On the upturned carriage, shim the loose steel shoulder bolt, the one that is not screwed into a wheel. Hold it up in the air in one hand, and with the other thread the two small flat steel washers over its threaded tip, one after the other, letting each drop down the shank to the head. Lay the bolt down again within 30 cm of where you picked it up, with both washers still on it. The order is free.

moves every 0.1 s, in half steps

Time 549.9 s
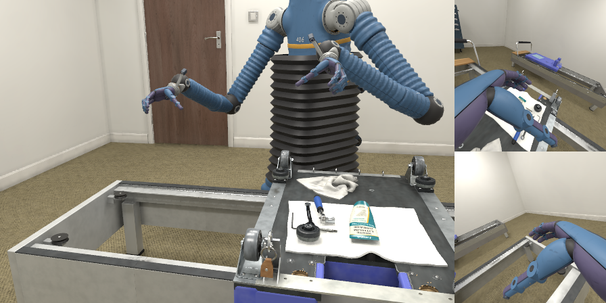C515 R434560644521547414405491472117t515473639i523611642m506611642r489611637e505580795 L570532560432552448440502580116t515527639i523389642m506389642r489389637e697565624

R500496502 L500496502
hold
Lr500512501
Lr499550491
Li501500500r500573464
Lr502563437
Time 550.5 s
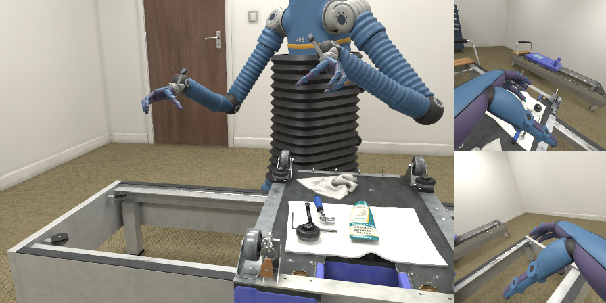C515 R434560644521547414405491472117t515473639i523611642m506611642r489611637e505580795 L570532560432552448440502580116t515527639i523389642m506389642r489438627e697565624

Lr502530444
hold
Lr501500491
hold
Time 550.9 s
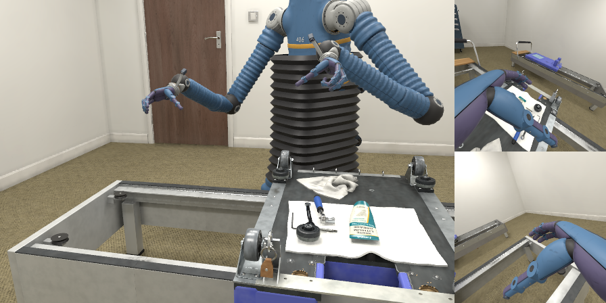C515 R434560644521547414405491472117t515473639i523611642m506611642r489611637e505580795 L570532560432552448440502580116t515527639i524389642m506389642r491468572e697565624

L506502504498504498500t500497501i500504500m500504500r500500499
L514510505496508494500t500493502i500507500m500507500
L522520507493514488500t500490502i500510500m500510500
L529528508493520484500t500489502i500510500m500511500e575462524
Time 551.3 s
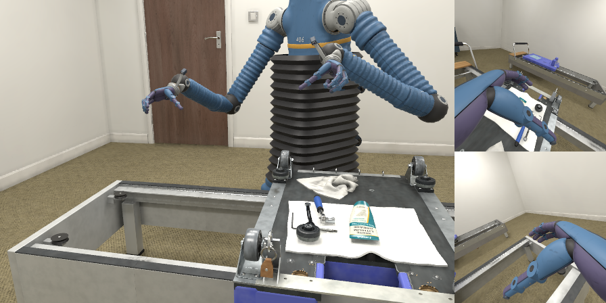C515 R434560644521547414405491472117t515473639i523611642m506611642r489611637e505580795 L572535561432554451446507584111t515522640i524396642m506396642r491468571e704563627

L537536508491522482500t500490503i500511500m500511500e590450529
L540542508489526481500t500490502i500511500m500511500e594444535
L543544510489528481500t500488501i500511500m500511500e590440539
L543544510489528481500t500489499i500511500m500511500e584436537
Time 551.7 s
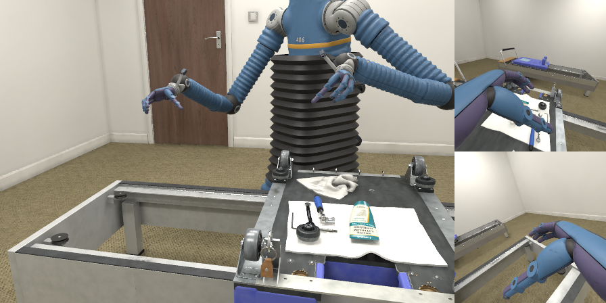C515 R434560644521547414405491472117t515473639i523611642m506611642r489611637e505580795 L580545563431561460464520591082t515507644i524410642m506410642r491468571e724551634

L541544510489528479500i500511500m500511500e576434532
L541544510489528479500i500511500m500511500e568434528
L541544510489528479500i500511500m500511500e561432525
L541544510489528479500t500495498i500511500m500511500e555432521
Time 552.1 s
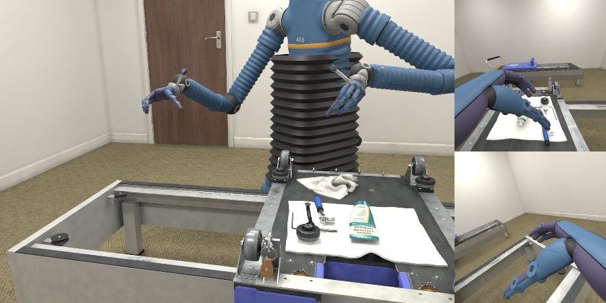C515 R434560644521547414405491472117t515473639i523611642m506611642r489611637e505580795 L589555565434569469488531594063t515502643i524424642m506424642r491468571e739536640

L541544510489528481500t500495500i500511500m500511500e547432515
L541546510489526481500t500493501i500511500m500511500e543432510
L541544510489526479500t500491501i500505500m500505500e534434504
L541542510489528479500t500489501i500505500m500505500e530436502
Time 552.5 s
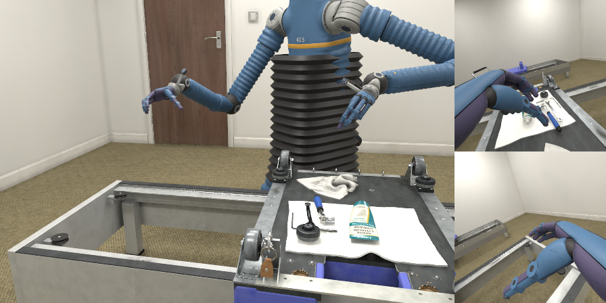C515 R434559644521547414405491472117t515473639i523611642m506611642r489611637e505580795 L598566567440576476513539591042t515494644i524437642m506437642r491468571e748521643

L541544510489528479500t500488501i500504500m500504500e522452507
L539546510489528479500t500488501e519466511
L539544510489528481500t500497500i500501500m500501500
L541544512489528481500t500491501i499505498m500505498r500500498
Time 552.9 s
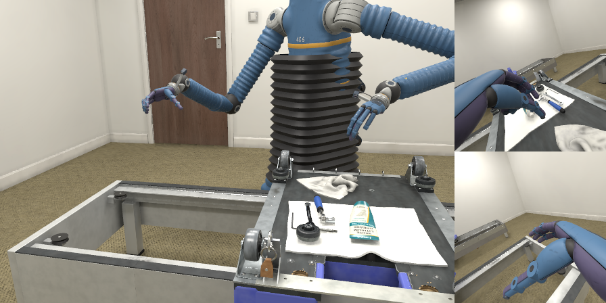C515 R434559644521547414405491472117t515473639i523611642m506611642r489611637e505580795 L607577569448583481538543582025t515481645i524441642m506441642r491468571e753511645

L539544512489528479500t499500500i499500500m501500500r500501500
L539544510491528478500t500496499
L539544510491528478500t500498500i500500501m501500500r500500501
L539546512489528479500t501486500i499506498m499506498r500499497e501466482
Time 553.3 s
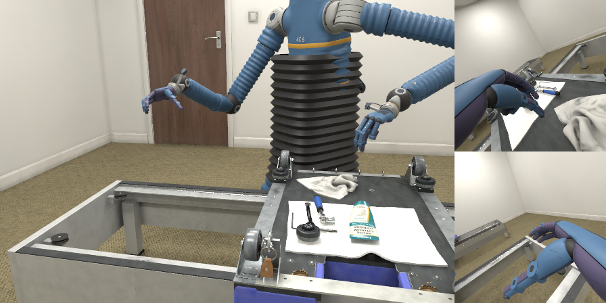C515 R434560644521547414405491472117t515473639i523611642m506611642r489611637e505580795 L616588571459590484561540568021t515477644i523441642m507441642r491469571e755499641

L539550512489528479500t500499500i501500500m499499500r500499500e500490494
L540556508489526479500e500498496
L538560504491522482500e495502490
L532564496493516488500e489510483
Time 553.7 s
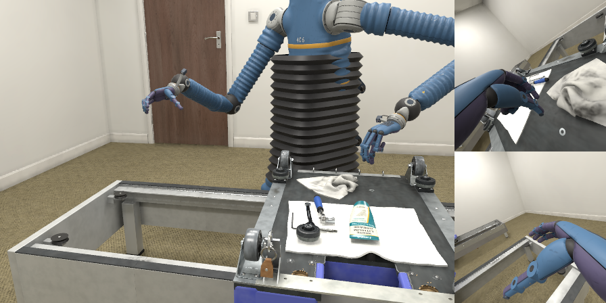C515 R434559644521547414405491472117t515473639i523611642m506611642r489611637e505580795 L625601573469594483578535551019t515476644i524442642m506441642r491468570e755498640

L524562493498510492500i500499500e489524489
L516552491e488532493
L510538491e490530497
L508524494e490522495
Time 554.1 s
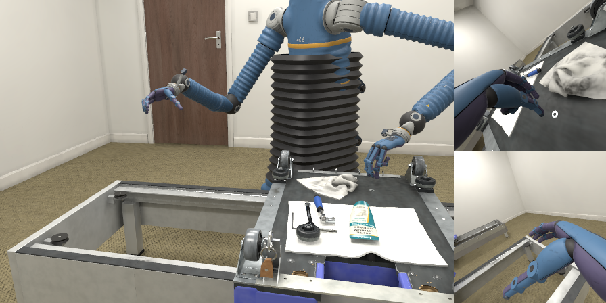C515 R434559644521547414405491472117t515473639i523611642m506611642r489611637e505580795 L629613571472594484582533547021t515476644i524441642m506441642r491468571e753504639

L506512498
hold
hold
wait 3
L500494502
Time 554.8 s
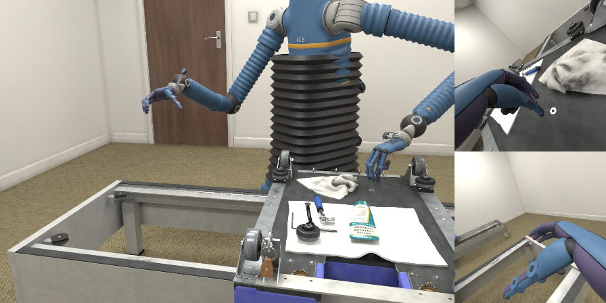C515 R434560644521547414405491472117t515473639i523611642m506611642r489611637e505580795 L630615570472595484582533548021t515476644i524441642m506441642r491468571e752505639

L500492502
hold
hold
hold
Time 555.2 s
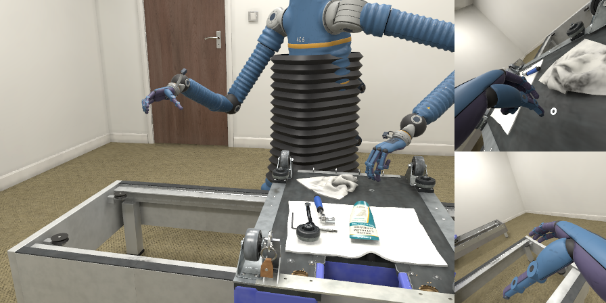C515 R434560644521547414405491472117t515473639i523611642m506611642r489611637e505580795 L630615570472595484582533548021t515476644i524441642m506441642r491468571e753504639

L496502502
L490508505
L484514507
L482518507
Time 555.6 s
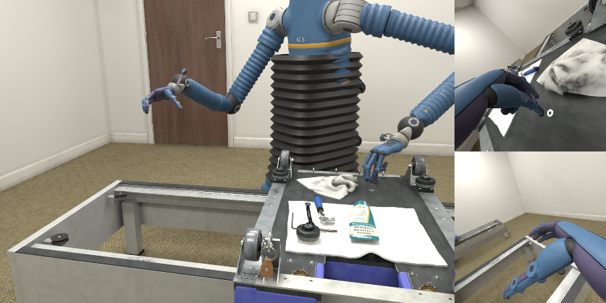C515 R434560644521547414405491472117t515473639i523611642m506611642r489611637e505580795 L627618571472595484582533548021t515476644i524441642m506441642r491468571e751507638

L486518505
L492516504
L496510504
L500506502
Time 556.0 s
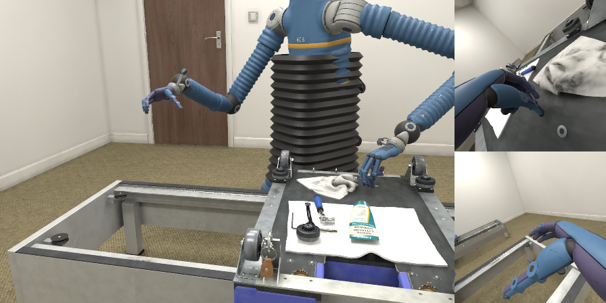C515 R434560644521547414405491472117t515473639i523611642m506611642r489611637e505580795 L625622572472595484582533548021t515476644i524441642m506441642r491468571e750512639

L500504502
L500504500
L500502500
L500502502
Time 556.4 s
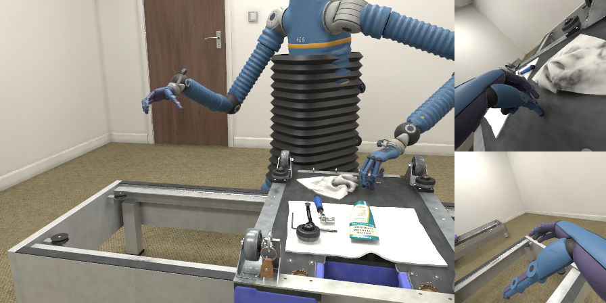C515 R434560644521547414405491472117t515473639i523611642m506611642r489611637e505580795 L625623571472595484582533548021t515476644i524441642m506441642r491468571e749513639

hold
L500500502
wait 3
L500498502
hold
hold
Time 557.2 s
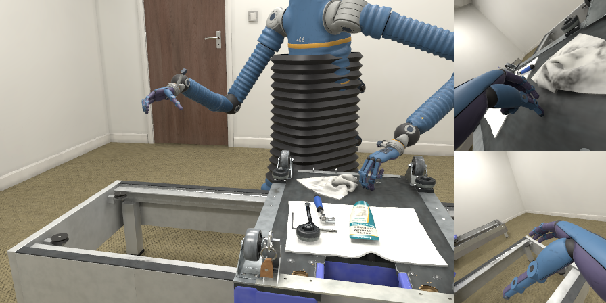C515 R434560644521547414405491472117t515473639i523611642m506611642r489611637e505580795 L625624572472595484582532548020t515476644i524441642m506441642r491468571e749514639

L500488500
L502478504
L509472514498496500500
L517474525498494500500
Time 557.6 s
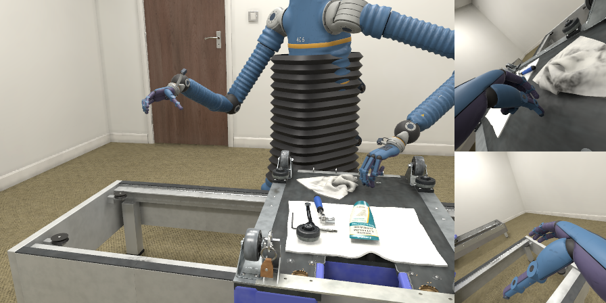C515 R434560644521547414405491472117t515473639i523611642m506611642r489611637e505580795 L626621573472595483581533548021t515476644i524441642m506441642r491468571e751512640

L526484539500490500500
L533492544500488500500
L535496548500488502500
L535500548500488500500
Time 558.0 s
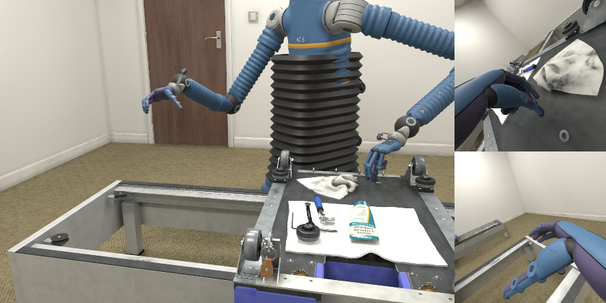C515 R434560644521547414405491472117t515473639i523611642m506611642r489611637e505580795 L633619581473594481577533555021t515476644i524441642m506441642r491468571e756514656

L531500544500488500500
L526500539500490500500
L520504531500494500500
L515508521500496500500
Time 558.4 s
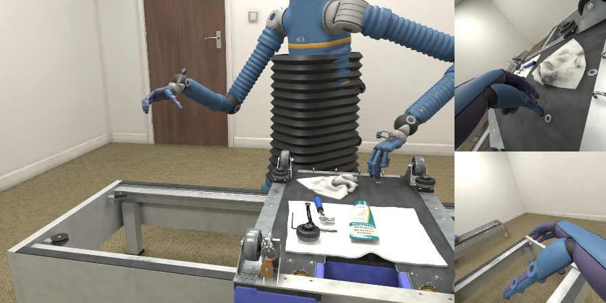C515 R434560644521547414405491472117t515473639i523611642m506611642r489611637e505580795 L638620589475595479573533560021t515476644i524441642m506441642r491468571e758517671

L509508512
L502508504
L500506500
L502506500
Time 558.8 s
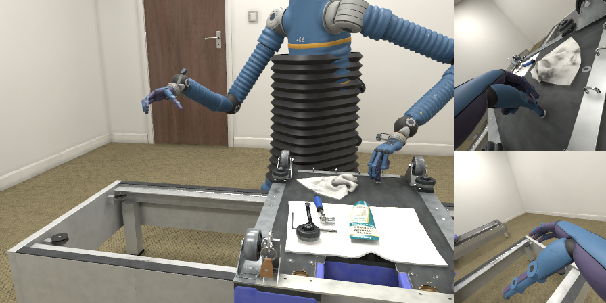C515 R434560644521547414405491472117t515473639i523611642m506611642r489611637e505580795 L639622591475595479572533561021t515476644i524441642m506441642r491468571e758519673

L502504502
L500502502
hold
L500500500
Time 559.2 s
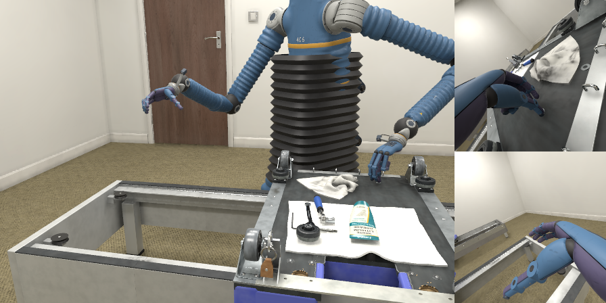C515 R434560644521547414405491472117t515473639i523611642m506611642r489611637e505580795 L639624591475595479572532561020t515476644i524441642m506441642r491468571e758519674

hold
L500500502
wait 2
L496498494
L489498485
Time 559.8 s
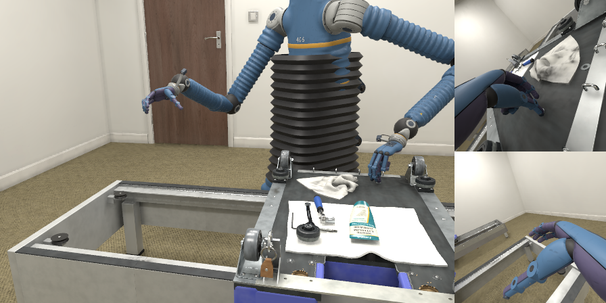C515 R434560644521547414405491472117t515473639i523611642m506611642r489611637e505580795 L639624590475595479573532561020t515476644i524441642m506441642r491468571e758519673

L485500475t500501500
L480500469
L478498465e486512457
L476498461e483512453
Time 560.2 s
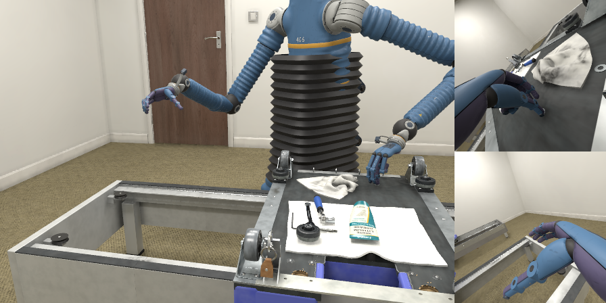C515 R434560644521547414405491472117t515473639i523611642m506611642r489611637e505580795 L635624584475595479573532561021t515477644i524441642m506441642r491468571e756521665

L474498459e481512451
L474500459e481514455
L476500459e481512455
L476498459e479512453
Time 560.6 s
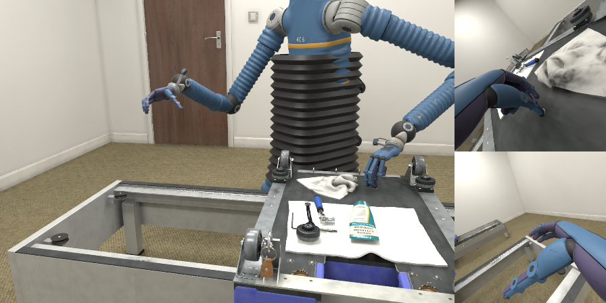C515 R434560644521547414405491472117t515473639i523611642m506611642r489611637e505580795 L630624575475595479573532561021t515477644i524441642m506441642r491468571e752522655

L474498459e480512457
L474498459e477510453
L472498460498504500500e477500445
L472498462498510500500
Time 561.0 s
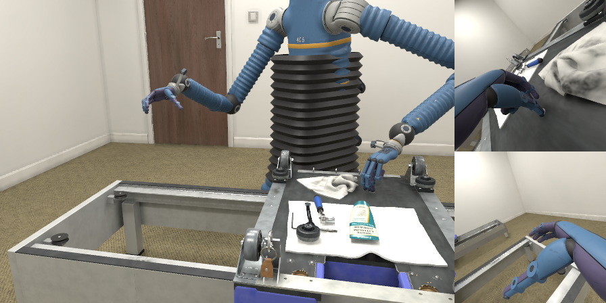C515 R434560644521547414405491472117t515473639i523611642m506611642r489611637e505580795 L624624566475595480573532560021t515477644i524441642m506441642r491468571e748522644

L468498464500516500500t499500500
L466500466500522500500
L466498468500526502500
L466498468500528502500t500499500
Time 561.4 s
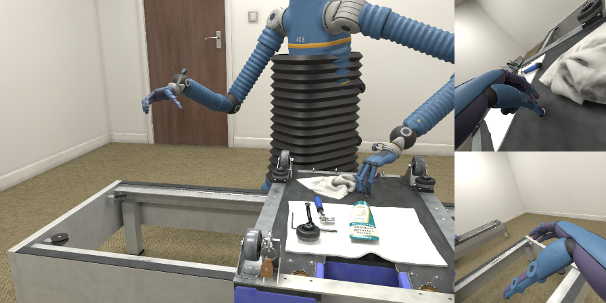C515 R434560644521547414405491472117t515473639i523611642m506611642r489611637e505580795 L617624559472595484581532548021t514477644i524441642m506441642r491468571e742515626

L464498468498528500500
L464498470498528500500
L464498472500530500500t501500500
L464498472500532500500
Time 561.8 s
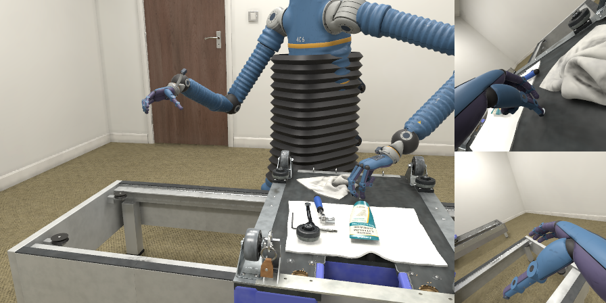C515 R434560644521547414405491472117t515473639i523611642m506611642r489611637e505580795 L609624553469595490590532529020t514476644i524441642m506441642r491468571e731506607

L467498478500532502500
L467498484500532502500
L469498486500532500500t500501500
L469498488500532500500
